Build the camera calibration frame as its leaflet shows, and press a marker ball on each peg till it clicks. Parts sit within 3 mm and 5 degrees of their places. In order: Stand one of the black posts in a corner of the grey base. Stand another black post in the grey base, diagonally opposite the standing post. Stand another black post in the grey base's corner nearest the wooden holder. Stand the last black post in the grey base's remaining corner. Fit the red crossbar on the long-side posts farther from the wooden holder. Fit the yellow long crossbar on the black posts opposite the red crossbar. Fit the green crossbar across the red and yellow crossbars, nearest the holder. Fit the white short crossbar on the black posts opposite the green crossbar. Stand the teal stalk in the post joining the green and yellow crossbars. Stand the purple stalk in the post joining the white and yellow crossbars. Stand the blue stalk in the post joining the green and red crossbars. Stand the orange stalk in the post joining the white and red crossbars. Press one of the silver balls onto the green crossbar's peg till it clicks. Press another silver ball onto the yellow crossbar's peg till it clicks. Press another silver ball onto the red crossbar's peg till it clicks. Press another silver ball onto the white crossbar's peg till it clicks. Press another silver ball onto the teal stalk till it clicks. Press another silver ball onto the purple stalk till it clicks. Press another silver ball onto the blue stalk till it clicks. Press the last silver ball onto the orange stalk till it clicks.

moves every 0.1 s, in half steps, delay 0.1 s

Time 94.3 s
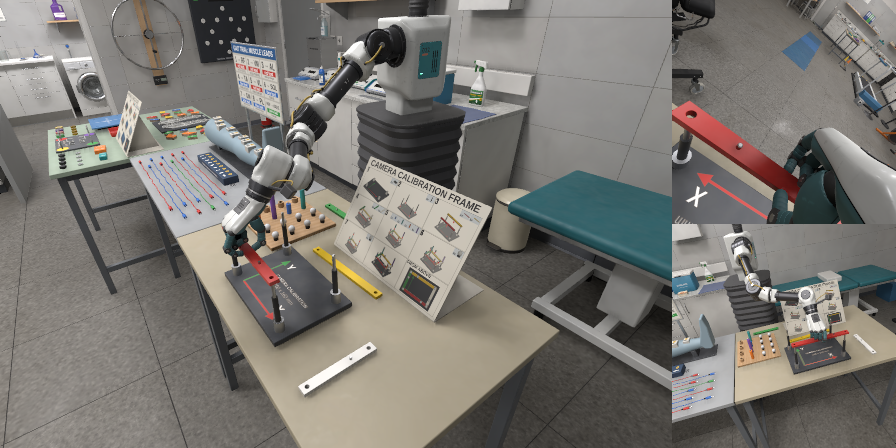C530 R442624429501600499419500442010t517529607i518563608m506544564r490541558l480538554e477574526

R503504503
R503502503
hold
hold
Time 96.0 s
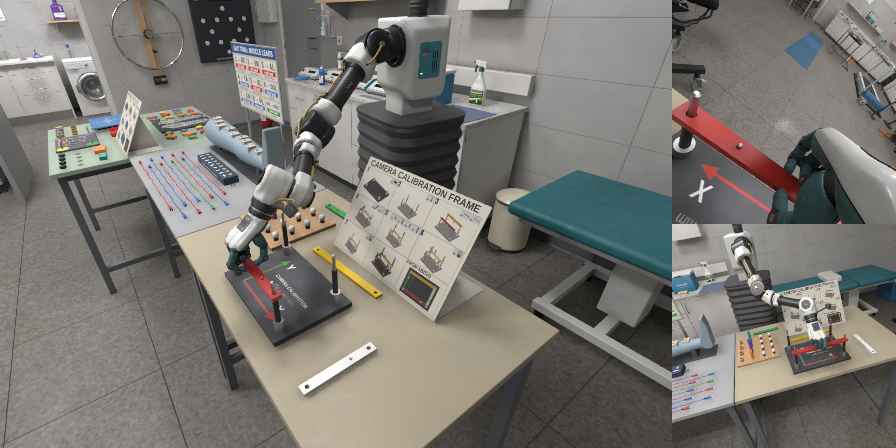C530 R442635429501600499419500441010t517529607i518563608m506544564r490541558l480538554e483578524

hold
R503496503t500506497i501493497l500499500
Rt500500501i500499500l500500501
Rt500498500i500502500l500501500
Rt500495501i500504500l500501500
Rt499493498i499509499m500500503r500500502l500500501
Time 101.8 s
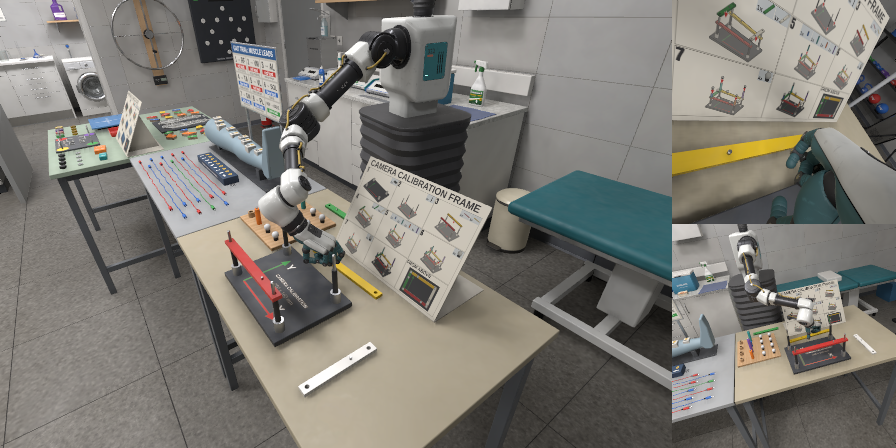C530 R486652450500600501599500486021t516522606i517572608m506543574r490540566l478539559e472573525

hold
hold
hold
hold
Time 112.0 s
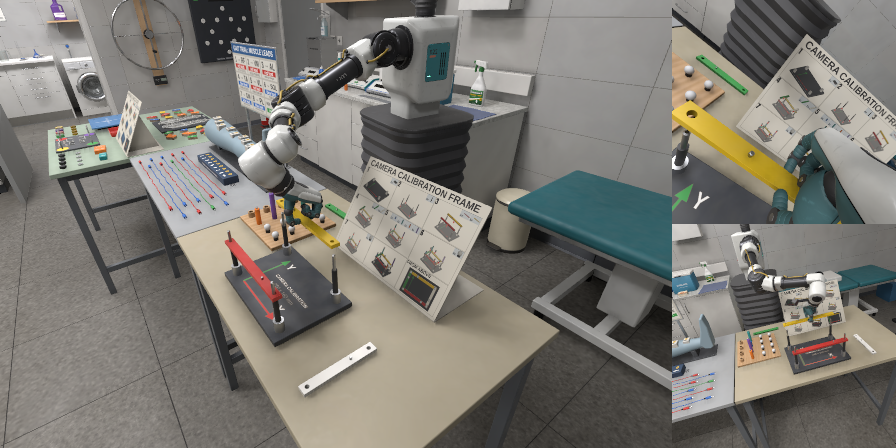C530 R476618452500600500582500557010t518529607i518564608m507543564r490541558l479538554e470558513

R503512503
R503502503500502502500
hold
R503496503500500500500
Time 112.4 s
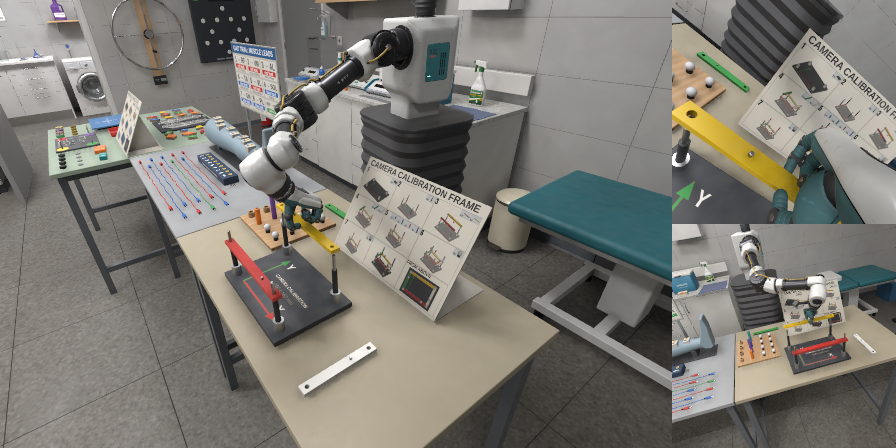C530 R476621452499600500583501556010t518529607i518564608m507543564r490541558l479538554e472561512

hold
hold
hold
hold
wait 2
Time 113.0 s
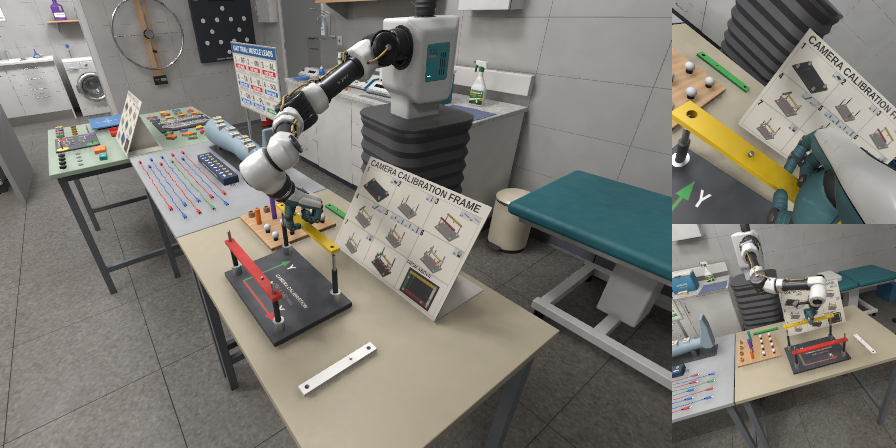C530 R476621452499600500582501557010t518529607i518564608m507543564r490541558l479538554e472562512

R503494505
hold
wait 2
R500498502
R500502502500498500500
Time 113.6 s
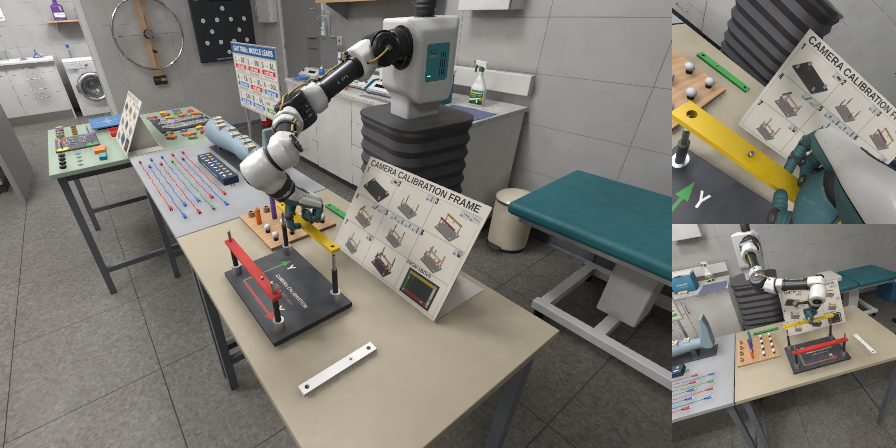C530 R476621452499600500582501557010t518529607i518564608m507543564r490541558l479538554e471561512

hold
R502500501500498500500
hold
hold
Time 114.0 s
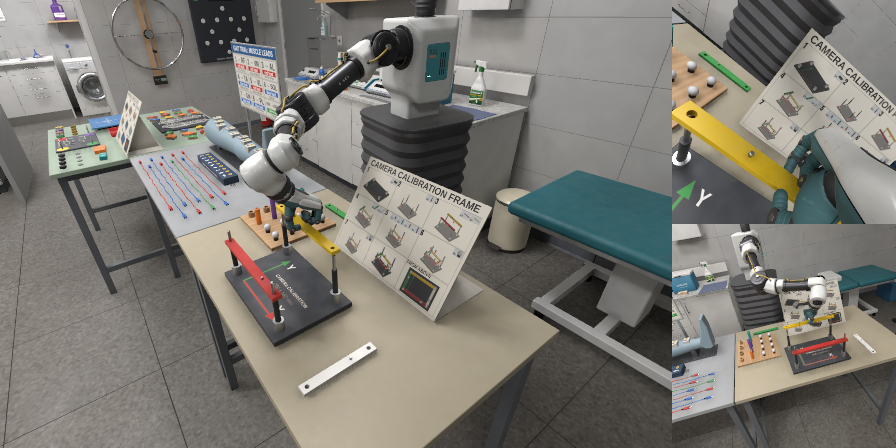C530 R476622452499600500582500558010t518529607i518564608m507543564r490541558l479538554e473562512

hold
R501496504
R501500506500498500500
R501502506
R503504503
R503504503
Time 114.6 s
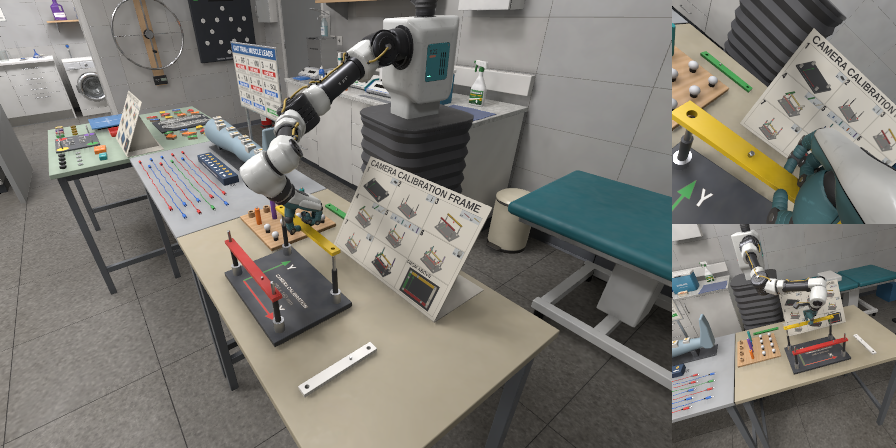C530 R475623452500600500581500558010t518529607i518564608m507543564r490541558l479538554e473563512

R505506503
R503506503
R503504503
R501504504
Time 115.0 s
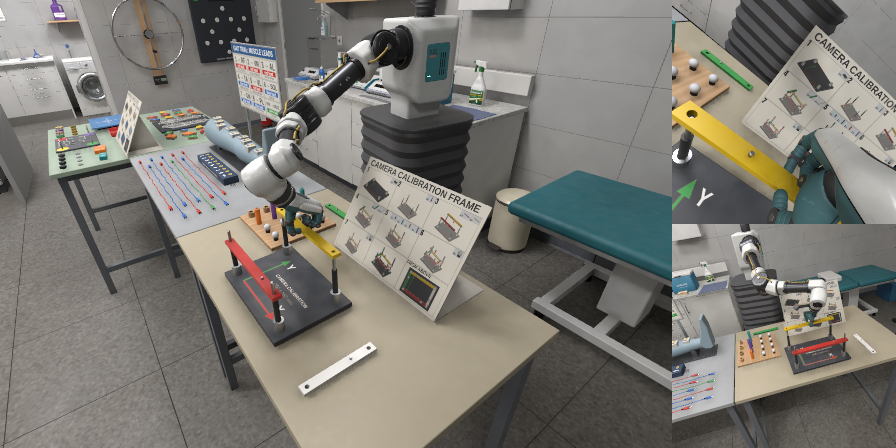C530 R476625452500600500581500558010t518529607i518564608m507543564r490541558l479538554e474565511

hold
hold
hold
R503502503
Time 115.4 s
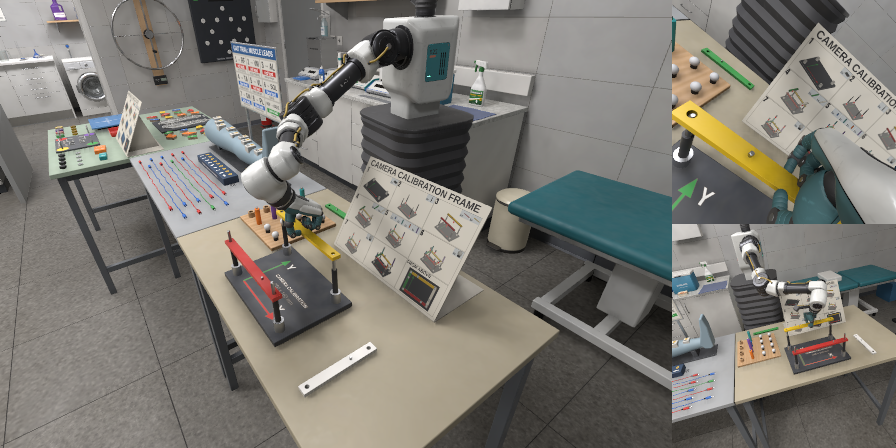C530 R475626452500600500581500558010t518529607i518564608m507543564r490541558l479538554e475565511

R503512503
R505522503
R504528501
R504526501
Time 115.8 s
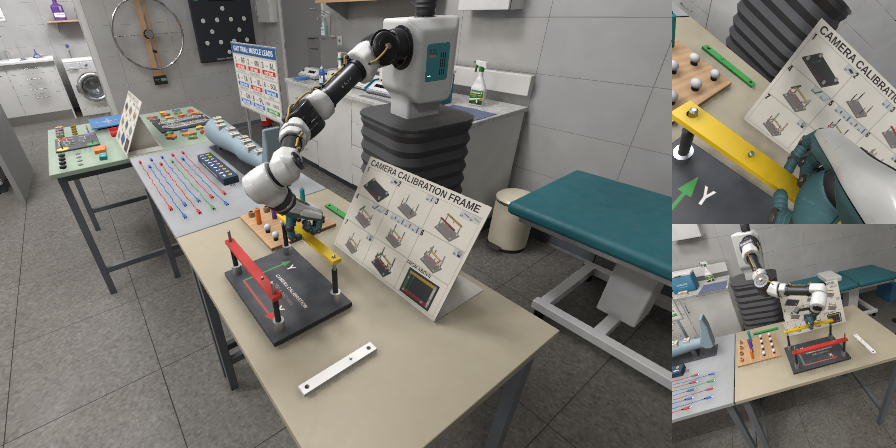C530 R476630452500600501581500558010t518529607i518564608m507543564r490541558l479538554e476567510

R503524503
R503516503
R503508503
R503500503
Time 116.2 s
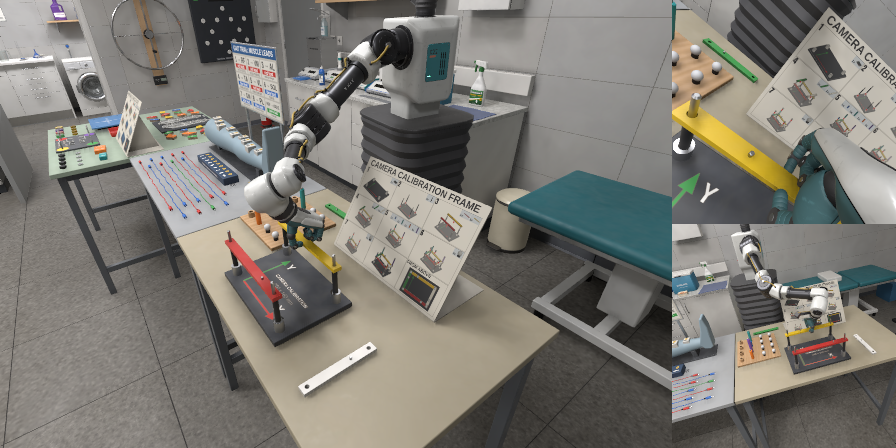C530 R476635452500600501581500558010t518529607i518564608m507543564r490541558l479538554e480570509

hold
hold
R501498504t500509496i502490495l500499500
Rt500503499i501496499l500500501
Rt500499500i500501500l500501500
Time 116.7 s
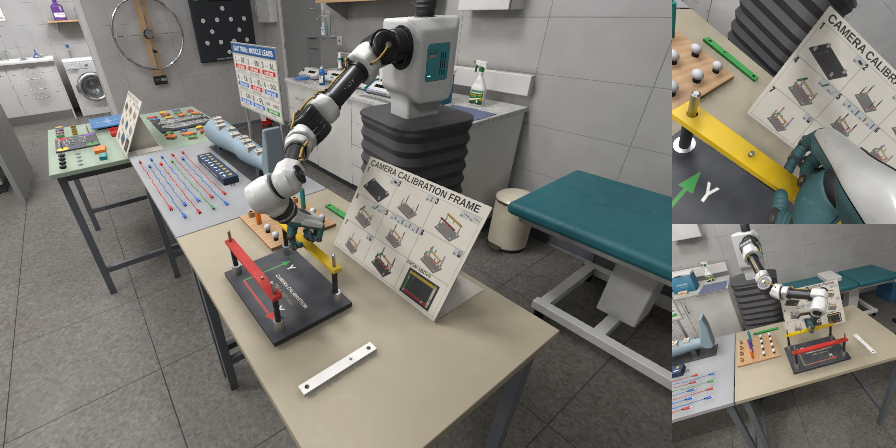C530 R476635452499600500581500558010t518529607i518564608m507543564r490541558l479538554e481570509

Rt500496500i500503500l500501500
R503496503t499494500i499505500
Rt499492501i499509499m500500504r500500502l500500502
Rt499496500i499506500m500500506r500501504l501500503
Rm500500506r500499506
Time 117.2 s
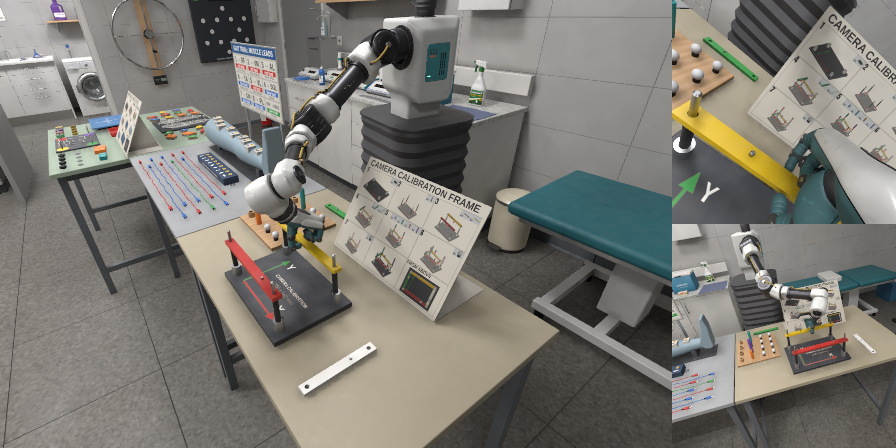C530 R476635452500600500581500558018t517523607i517569608m507543565r490541558l478539554e481570508

Rm500500506r500499504
Ri500499500r500498503l500500502
R503494503r500500502
R503486503m500500501r500500502
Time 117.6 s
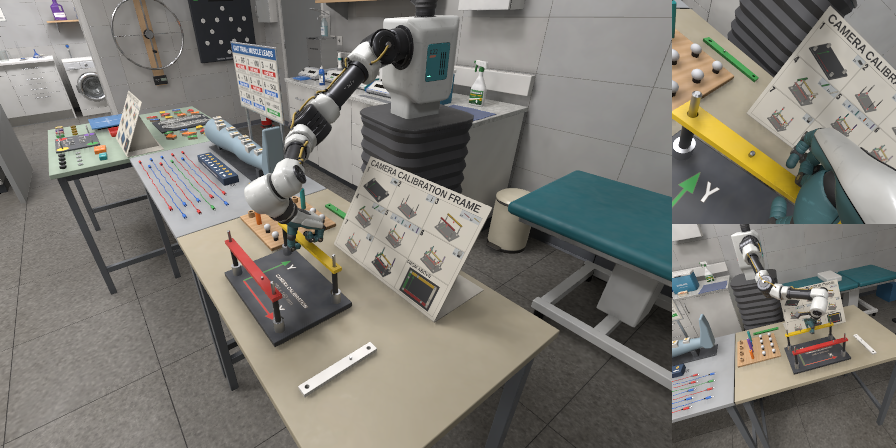C530 R476635452500600500581500558021t517521607i517572608m507543573r490540563l479539557e481570509

R503476503l500500501
R503464503l500500501
R507458504
R522458507
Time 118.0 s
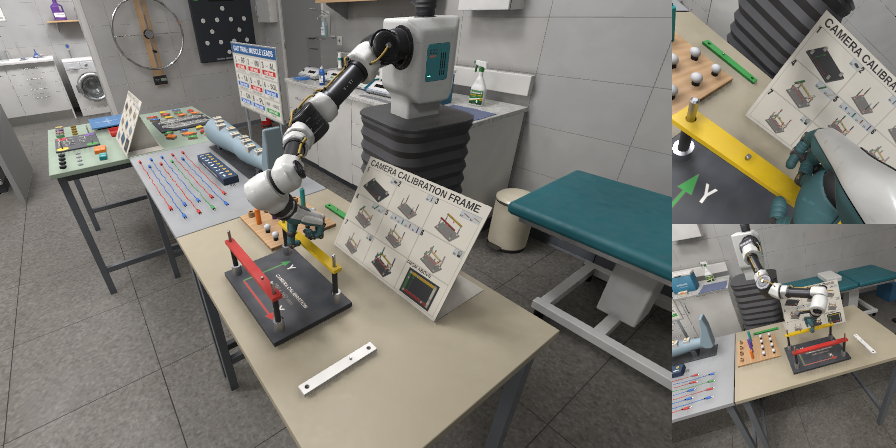C530 R476632452499600500581500559021t517522607i517572608m507543574r490540565l479539559e478569510

R539462509r500500501
R546466511
R540472511
R525482508
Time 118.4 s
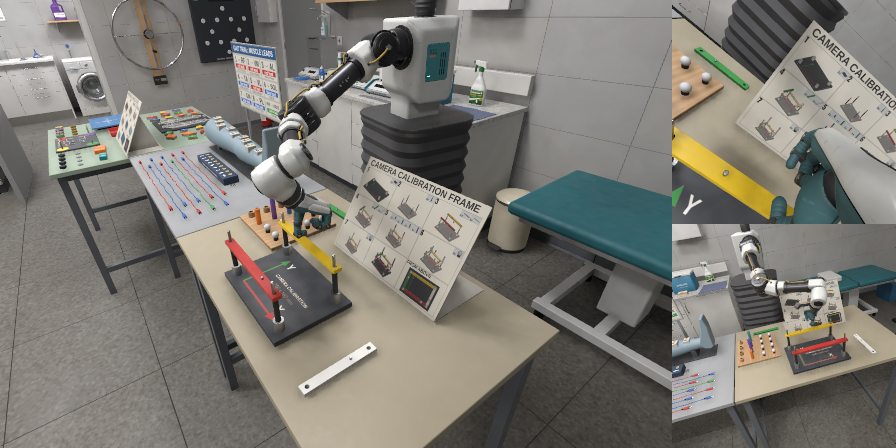C530 R482625453499600500581501559021t517522607i517572608m507543574r490540566l478539559e473565513

hold
hold
hold
hold
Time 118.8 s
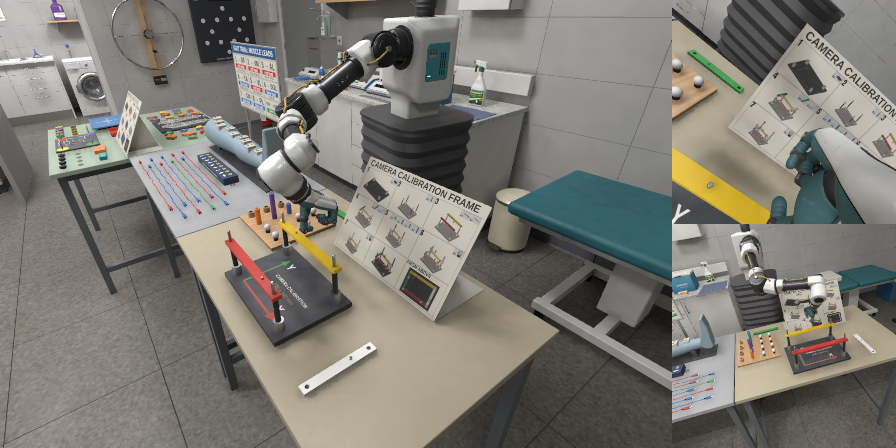C530 R485623454499600500581500558021t517522607i517572608m507543574r490540566l478539559e471563514

hold
B495502500
B485505500
B474508500
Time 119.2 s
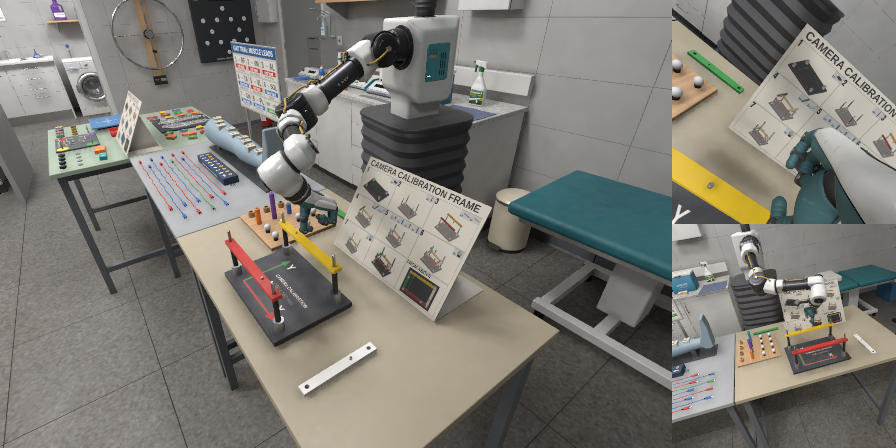C530 R485624454500600501581500558021t517522607i517572608m507543574r490540566l478539559e471563515

B465511500
B456514501
B447516501
R503496505 B441518501
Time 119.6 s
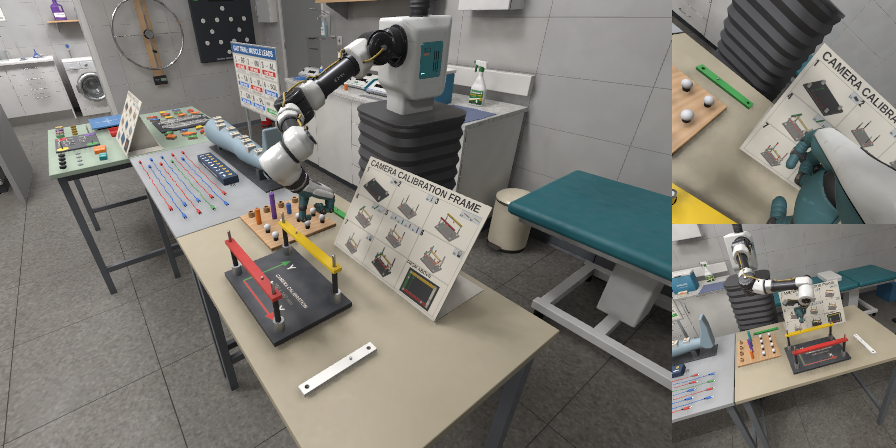C530 R482623472499600501581500559021t517522607i517572608m507543574r490540566l478539559e469562530

B439519500
B436520500
B435520500
B437520501
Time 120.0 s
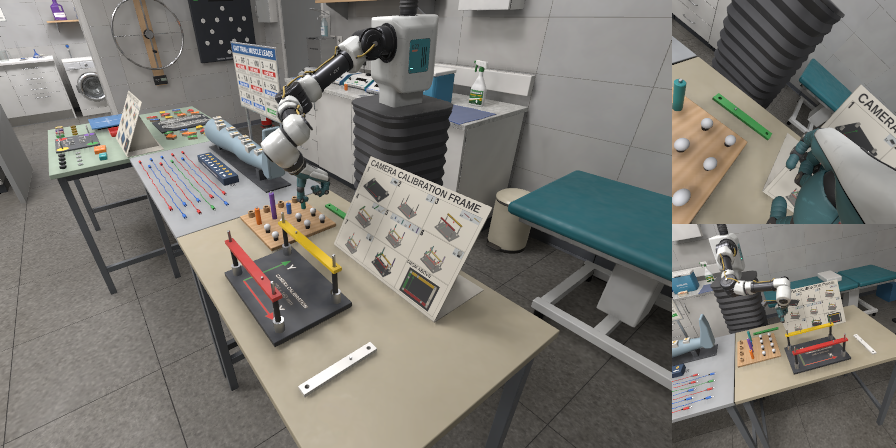C530 R479623500500600501581500559021t517522607i517572608m507543574r490540566l478539559e466563557

B440519501
B445518501
B451516500
B459513500
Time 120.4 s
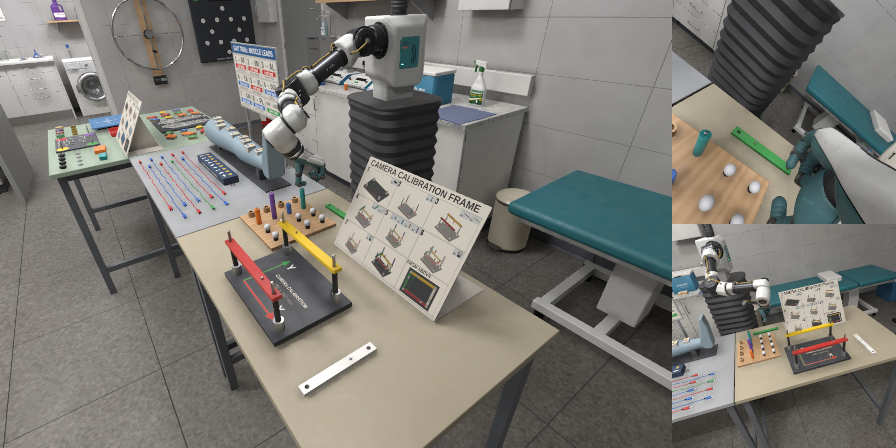C530 R476623526500600500581500559021t517522607i517572608m507543574r490540566l478539559e462563583

B468510500
B479506500
B489503500
hold
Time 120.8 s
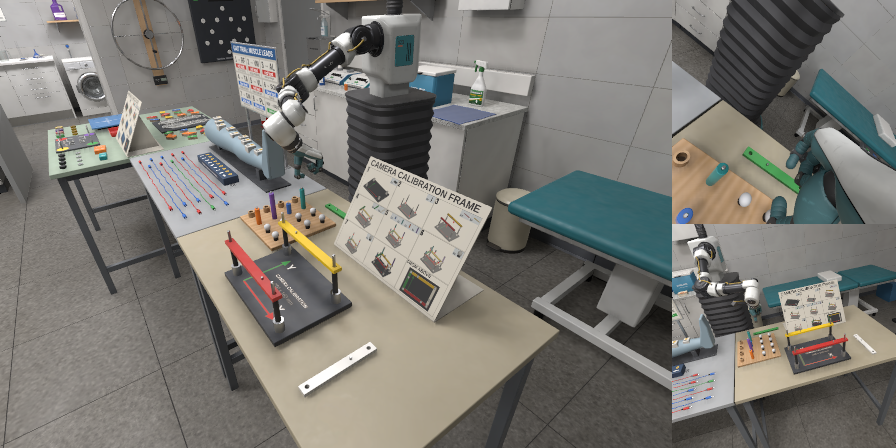C530 R474623539500600500581500559021t517522607i517572608m507543574r490540566l478539559e461564597

hold
hold
hold
hold
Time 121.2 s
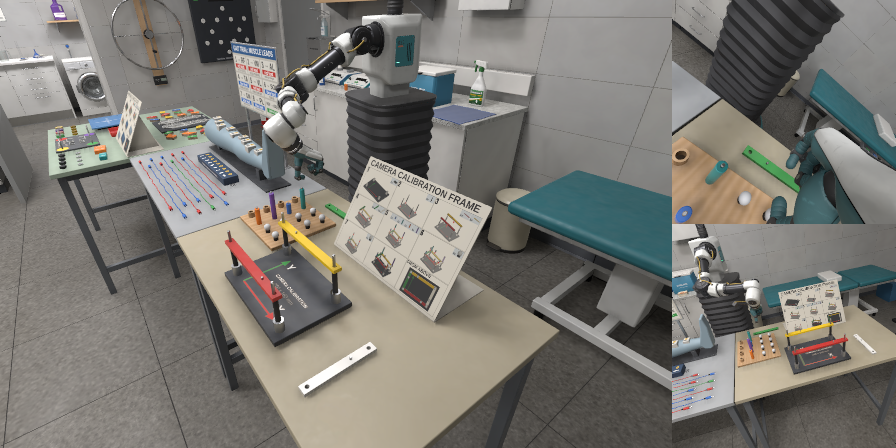C530 R474624537500600501581500559021t517522607i517572608m507543574r490540566l478539559e460564598

R516510508
R531528509
R550548510500502500500
R563560511
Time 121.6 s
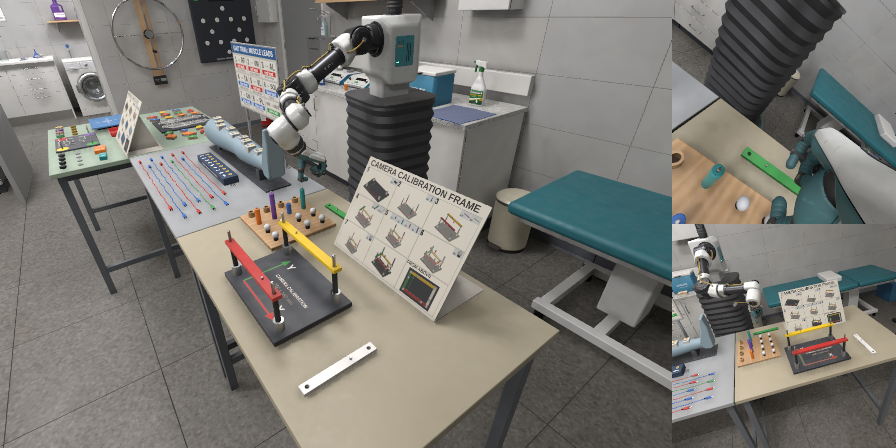C530 R477627539500600500581500559021t517522607i517572608m507543574r490540566l478539559e461565599

R575572512
R580578515500502500500
R580576513498502499500
R571572513
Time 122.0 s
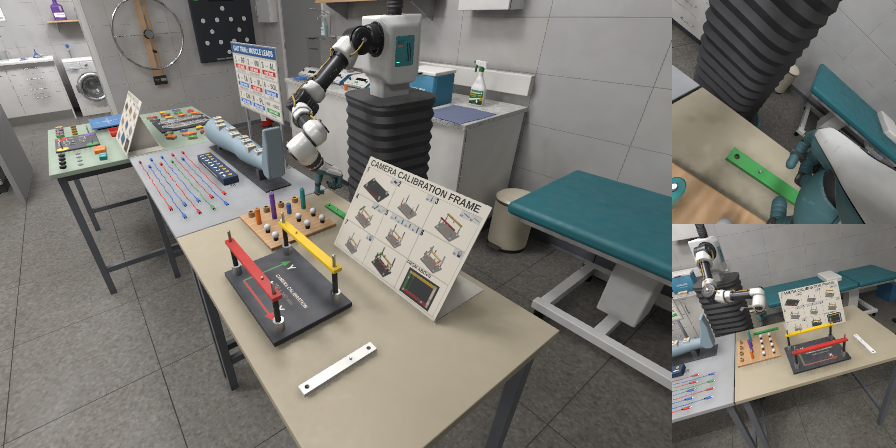C530 R491642541500600501582500558021t517522607i517572608m507543574r490540566l478539559e468577601

R552562510498502500500
R532550506
R516538504
R507528502
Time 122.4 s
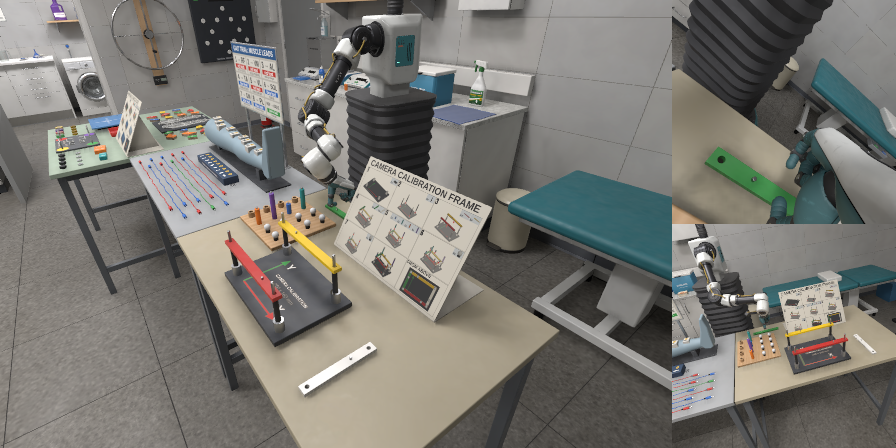C530 R501654542500600500582500557021t517522607i517572608m507543574r490540566l478539559e478587602

hold
R502502501
hold
hold
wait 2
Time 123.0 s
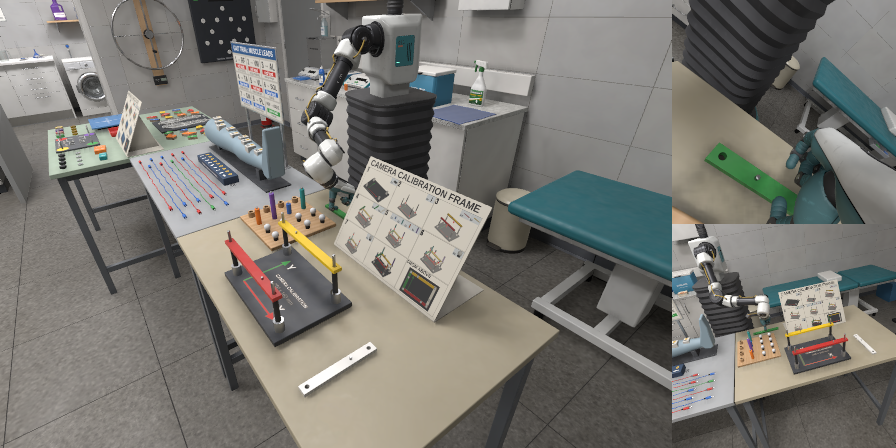C530 R501657542500600500582500557021t517522607i517572608m507543574r490540566l478539559e481589602

R500498500
hold
R500498500
hold
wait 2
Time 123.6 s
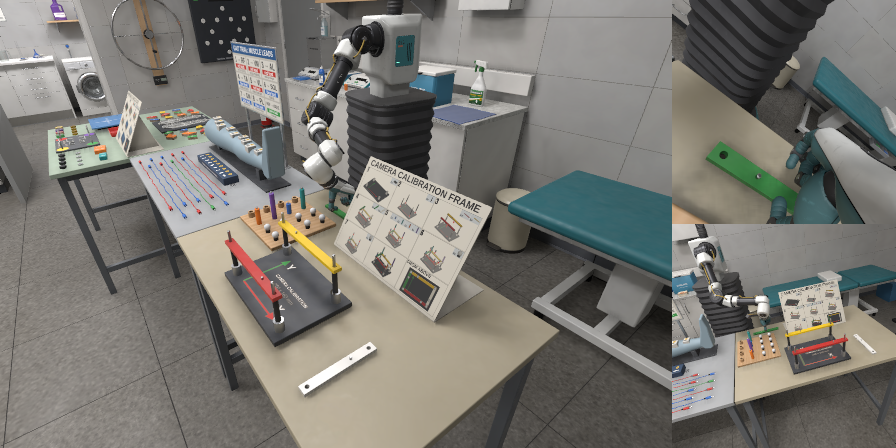C530 R501657542500600500582500557021t517522607i517572608m507543574r490540566l478539559e481589602

R502498501
R502502500
R502506500
R502510500
R502510501
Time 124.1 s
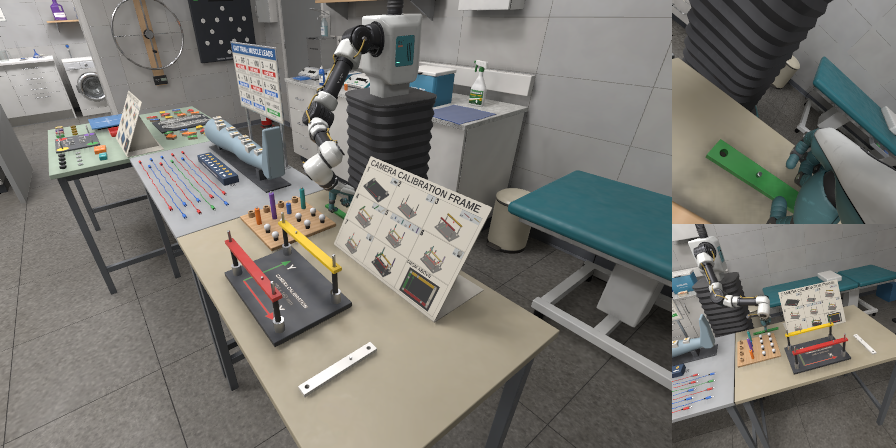C530 R501658542500600500582500557021t517522607i517572608m507543574r490540566l478539559e482589601

R502510501
R502508501502500500500
R502508501
R502508501500500500500
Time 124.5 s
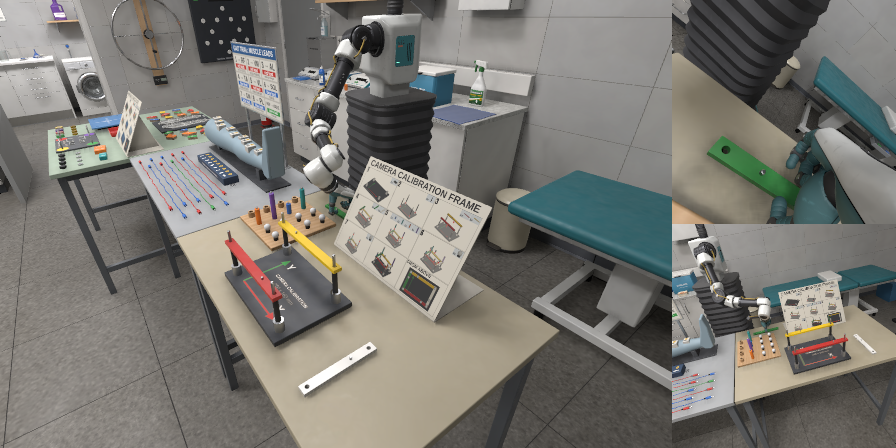C530 R501661542500600500582500557021t517522607i517572608m507543574r490540566l478539559e484590600

R500510502
R500510502
R500510502
R502508501
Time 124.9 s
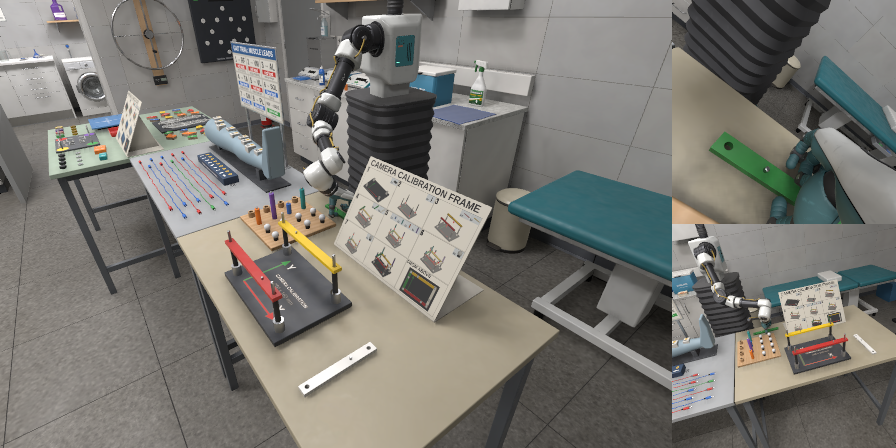C530 R501664542500600500582500557021t517522607i517572608m507543574r490540566l478539559e486591600

R502508501
R502506501
R500496502i500501500
hold
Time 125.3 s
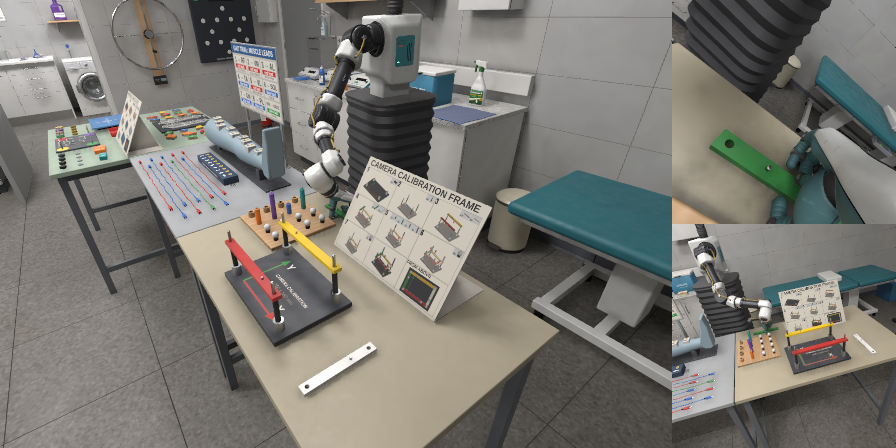C530 R501665542500600500582500557021t517522606i517571607m507543574r490540566l478539559e488591599

hold
hold
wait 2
Rt500505500i500496501
hold
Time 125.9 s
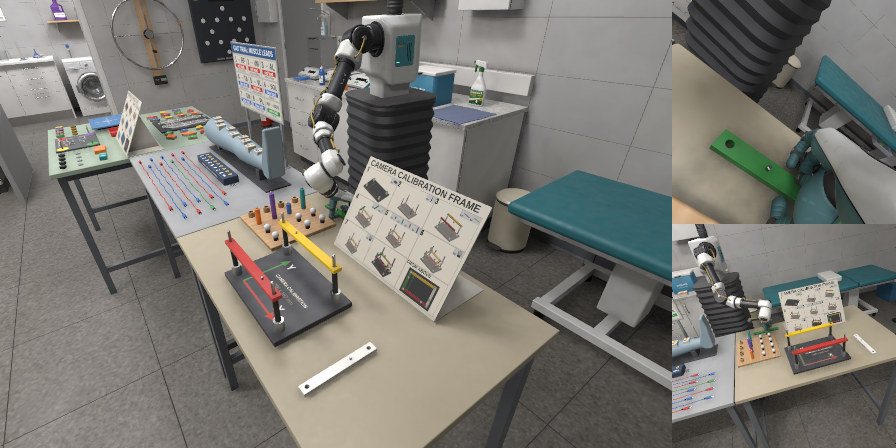C530 R501665542500600500582500557021t517522607i517572607m507543574r490540566l478539559e487591599

Rt501505500i501495500
Ri501495500
Rt500499500i501495500
Rt499496500i500495500
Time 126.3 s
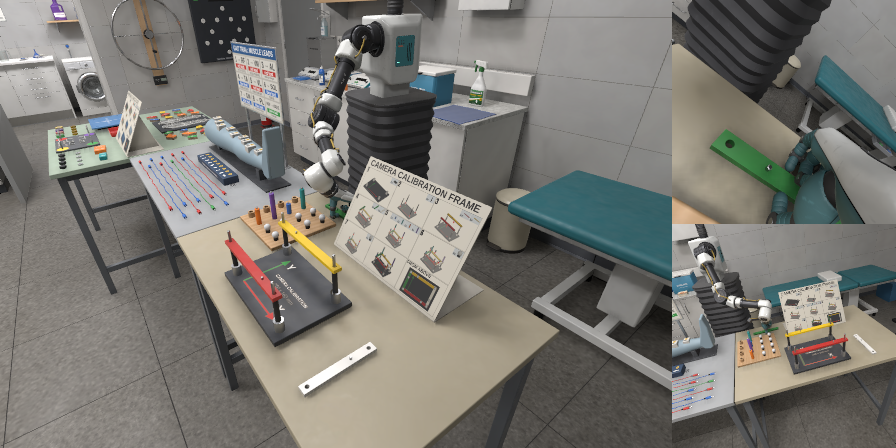C530 R501665542500600500582500557014t517527607i518567608m507543574r490540566l478539559e487591599

Ri500495500
Rt500502499i500498499
Rt501509498i501495497m500500498r500501498l501501498
Rt502513496i502492495m500500497r500500497
